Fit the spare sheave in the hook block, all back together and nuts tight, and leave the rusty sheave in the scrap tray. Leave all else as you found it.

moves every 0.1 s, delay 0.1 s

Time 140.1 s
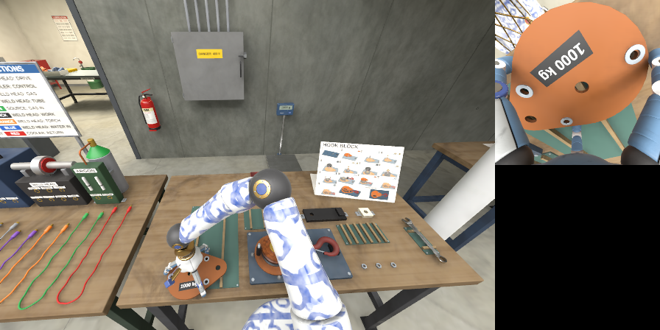C537 R451685332500600503445498583142t500409636i592548632m431536639e515570329

Rt500485493i496493503m491500499
Rt500491496i490503504m497510500
Ri487509504m501517499
Ri488509503m501517499
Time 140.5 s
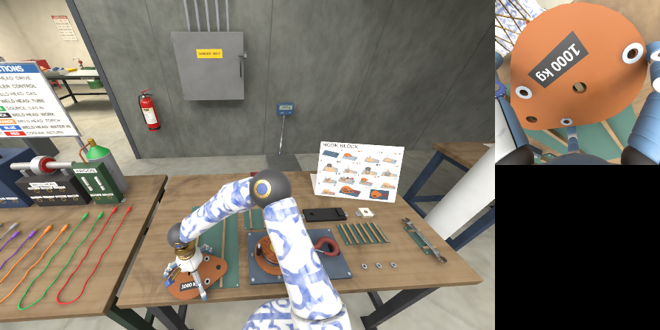C537 R451685332500600502445499584142t500392629i593541633m419535637e515571329

Ri490511501m501516497
Ri494511499m499514497
Ri500508498m496507497
Ri508500497m491498497
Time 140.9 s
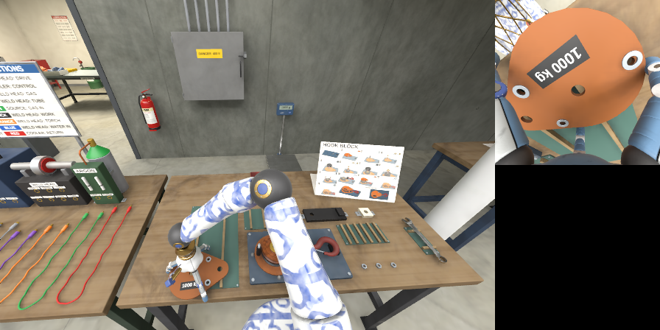C537 R452685332500600501445499584142t500391629i582554635m420556635e515571330

Ri513491497m493493499
Ri511490498m495494500
Ri506498498m494499498
R500499500i502504497m494502496
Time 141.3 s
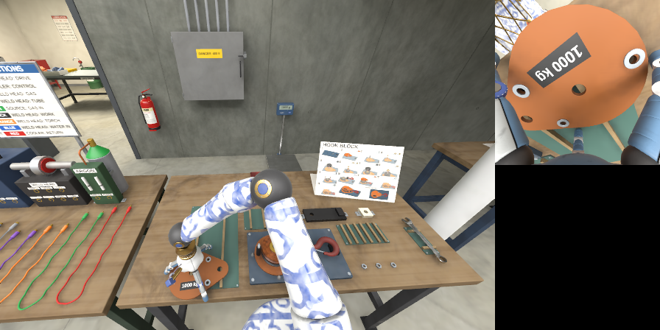C537 R452685332500600500445500584142t500391629i593549632m412552633e516572330

R500496500i500506498m495502496
R500491500m497502498
R501484500
R501478500
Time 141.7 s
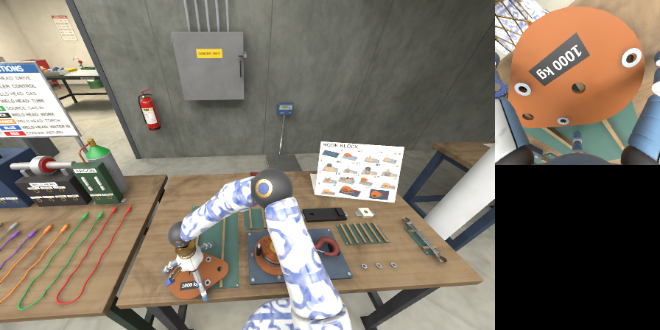C537 R452684332500600500445500584142t500390629i595554629m406554630e516571329

R500476500
R500476499
R500481500
R500487500
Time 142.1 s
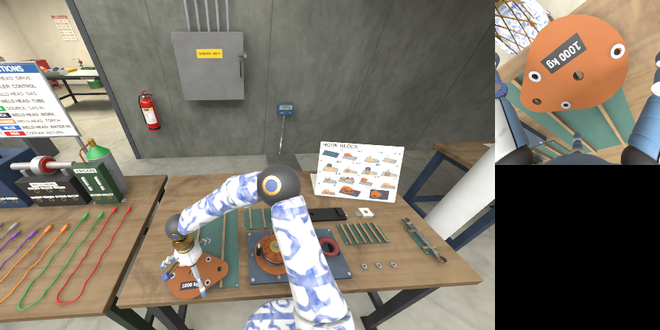C537 R452674332500600501445499584142t500390629i595555629m405555629e519565326

R500494500
hold
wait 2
Rt500504504i496498504m504498504
Rt500513510i489494510m511493510
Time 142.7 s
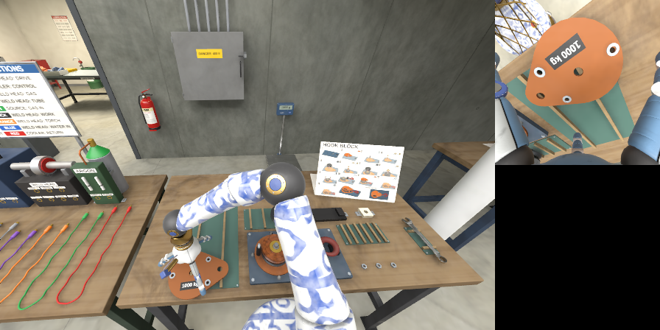C537 R452670332500600500445500584142t500390629i595555629m405555629e520564325

Rt500521514i481489514m519489514
Rt500522513i480488513m520488513
Rt500515508i486492509
hold
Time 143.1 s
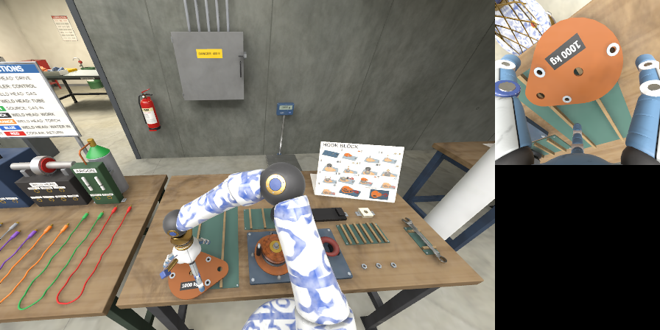C537 R452670332500600500445500584142t500410643i578545642m422545643e520564325

Ri497498502
hold
R500499500t500503500i497498500m504498501
R500495500500499500500t500508500i492496500m509495501e503501502
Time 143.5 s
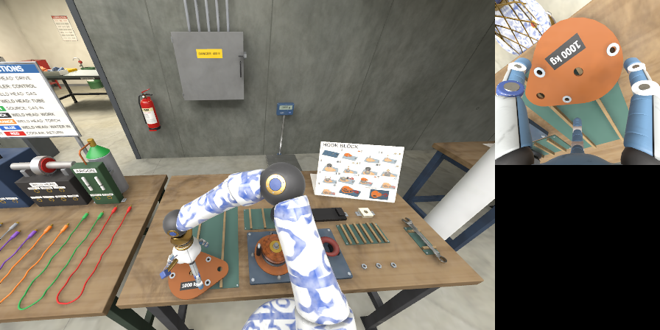C537 R452670332500600500445500584142t500418646i571541647m428541646e520564325

R500491500500498500500t500512500i490494500m511494500
R502485500500496500500t500510500i490494500m510494500
R503478500500493500500t500508500i490494500m509495500
R510475502500490500500t500506500i490495500m510494500
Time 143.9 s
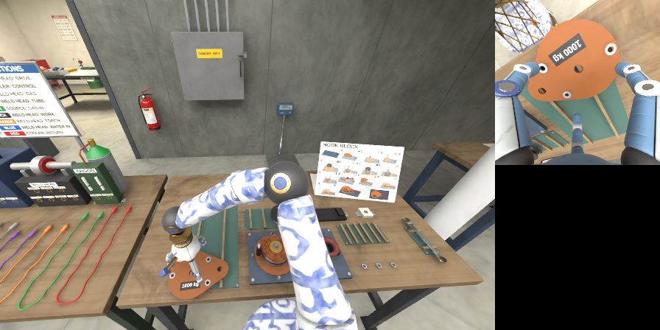C537 R452666332500600500441499581121t500431647i559534647m441534647e522563325

R517475503500487500500t500505500i490495500m510494500
R527482506500484499500t500506500i490494500m510495500
R534490507499483499500t500507500i490494500m510494500e532494498
R538496508499484499500t500508500i490494500m510494500e535496499
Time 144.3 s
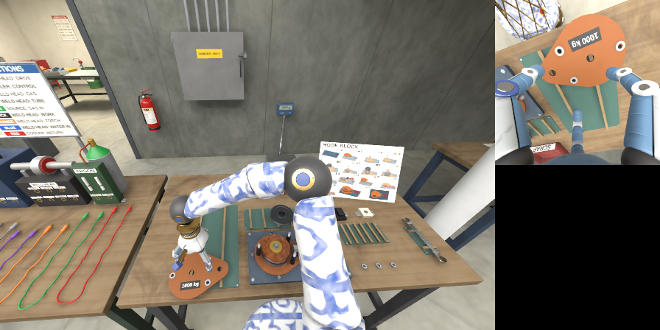C537 R461656334500600501426499567098t500438647i547527647m453527647e531557322

R540499508500484500500t500509500i490494497m510494497e536497497
R540500508500483500500t500509500i490494492m510494492e535498495
R540500508500483499500t500509500i490494489m510494488e535499494
R540500508500484499500t500509499i495497494m505497494e534501494
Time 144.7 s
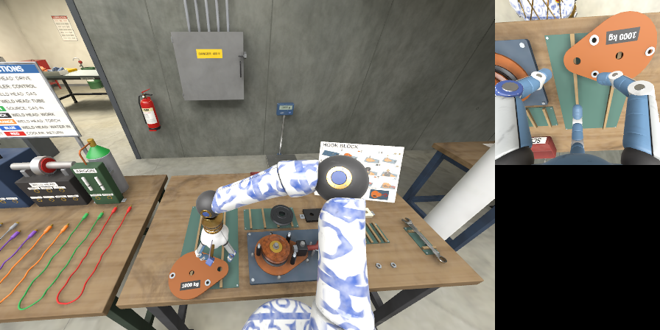C537 R478656338499600500412499547069t500450647i534519642m466519642e547556320

R540500509500484499500t500511493i496498494m504498494
R540500509500484499500t500512489i497499495m502499496
R540501508500484499500t500511489i500500499m500500499
R540501508500484499500t500510497i492495496m508495496
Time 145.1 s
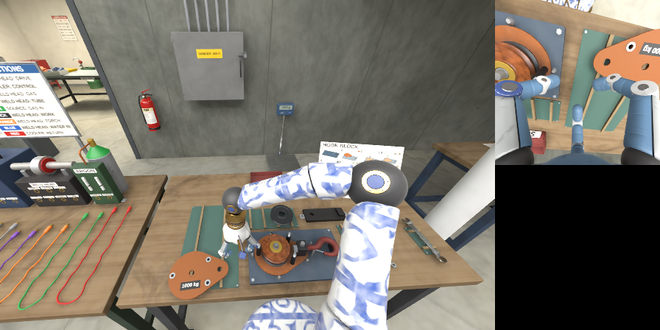C537 R495656341499600500403499524051t500464638i528516633m472516634e562556317

R541500508499483499500t500497502i500500499m501500499e535509489
R540500508499484499500t500498499e535511489
R539500508500484499500t500499497e532510487
R538500508500484500500
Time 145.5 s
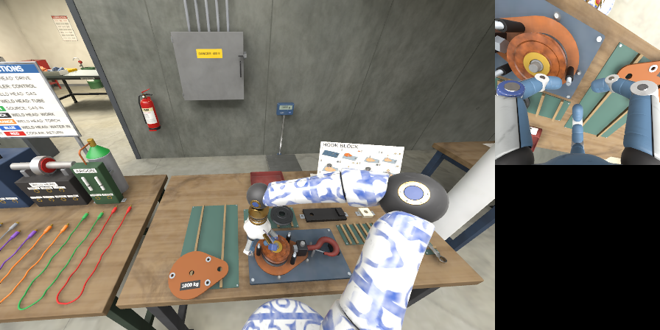C537 R512656344499600499400499500048t500466636i527516632m474516632e577559312

R537500508500485499500t500501498
R531500506500488499500t500501498
R523500505500490499500
R516500504500493499500
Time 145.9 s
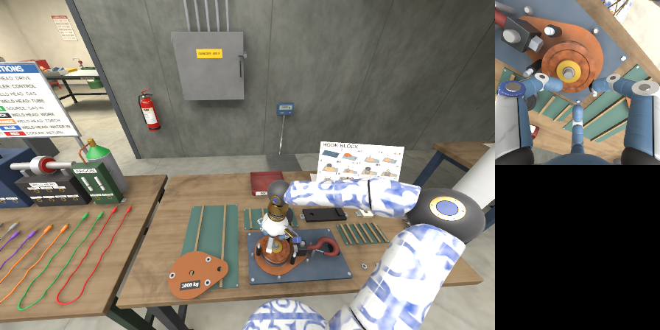C537 R527656347499600499402499479048t500468633i528516632m473516632e589563305

R511500502500496500500
hold
hold
hold
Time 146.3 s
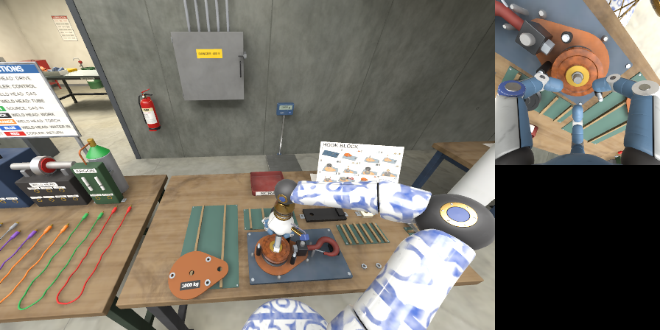C537 R531656348499600499404499474048t500468633i528516632m473516632e592565303

R500506500
R500513500
R500517501e501508509
R499519500e501509510
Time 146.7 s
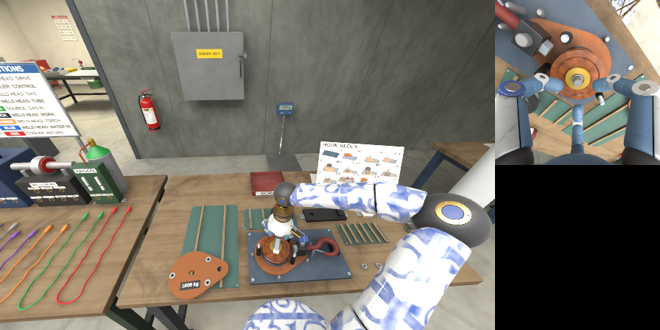C537 R531660348500600499404499474048t500468633i528516632m473516632e592566304

R500518500e500507508
R500516500e499506507
R500513500e499505506
R500511500e500505505
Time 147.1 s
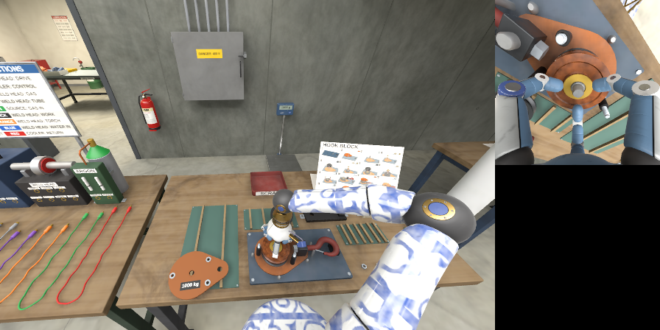C537 R531667348500600499404499474048t500468633i528516632m473516632e592569308

R500507500
hold
hold
Rt500502500i497498500m502498500
Rt500504500i496497500m504497500
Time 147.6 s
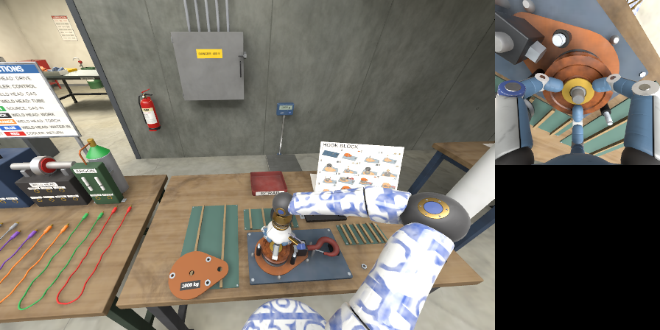C537 R531670348499600499404499474047t500468632i528516632m473516632e592571310

hold
Ri496498500m504498500
Rt500502500i499500500m501500500
Rt500504499i496498498m504498498
Rt500507497i493496496m507496496
Rt500507497i492495496m508495496
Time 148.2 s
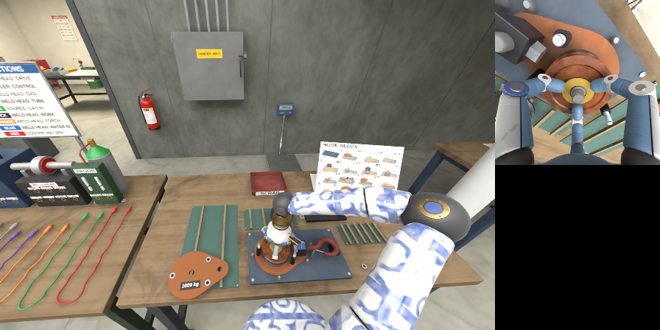C537 R531670348499600499404499474042t500471633i525515633m475514633e592571310

hold
hold
R500495500
R500490500
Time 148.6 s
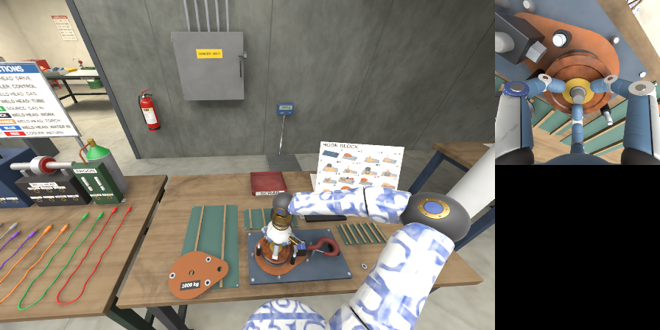C537 R531669348500600499404499474041t500472633i525515633m475514633e592570310

R499486499
R500484500
R501481504
R503481509
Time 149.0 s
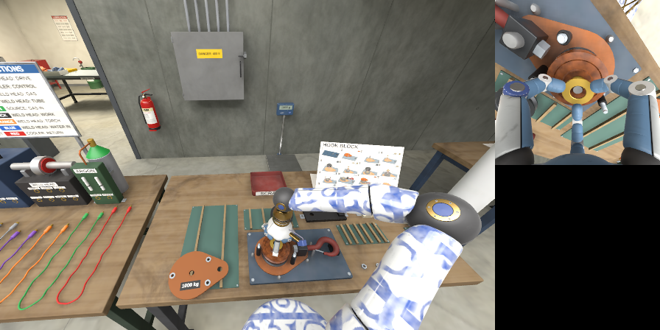C537 R531663348500600500404499474041t500472633i525515633m475514633e592568307

R506487521e501505504
R510495533e500511512
R512499540e498513516
R512499541e497514517
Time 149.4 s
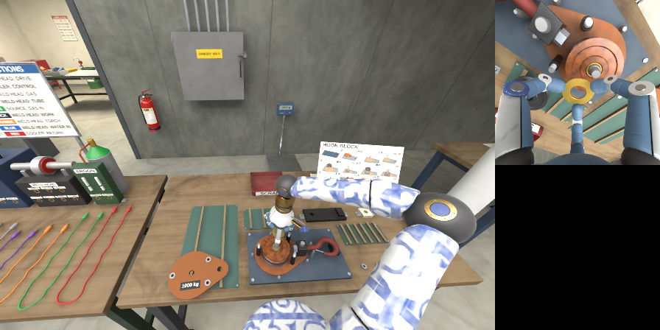C537 R534659359499600499404499474041t500472633i525515633m475514633e592569308

R512499541e495514517
R512500541e494514517
R512500541e493515518
R512500540i493494496m509496496
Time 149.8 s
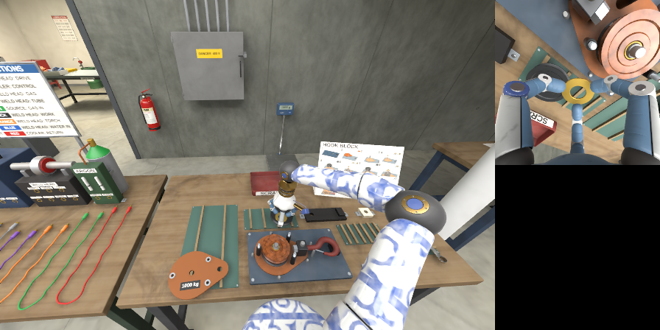C537 R539658377499600498404499474041t500472633i525515633m475514633e590575316

R511500536
R509500531
R506499522
R504500514
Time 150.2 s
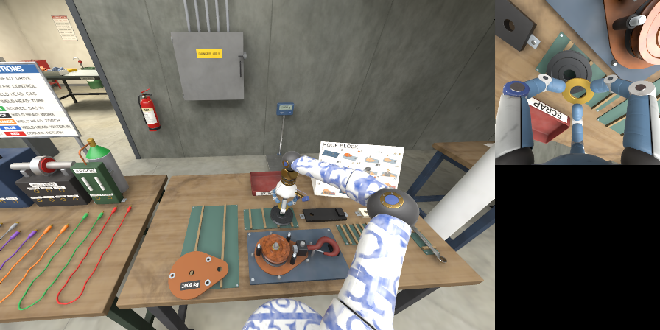C537 R543659391500600498404499474041t500472633i525515633m475514633e586581323

R502500507
hold
R500499500501500500500
hold
